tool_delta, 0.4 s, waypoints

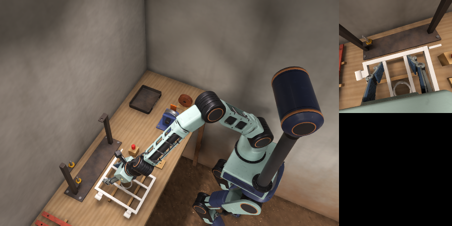R -227 1315 672, -57 78 27, 42 0 91, 73. Camera 1387, 3 79 62, 100 -3 0

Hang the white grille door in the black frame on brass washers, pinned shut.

R529500430500534501487
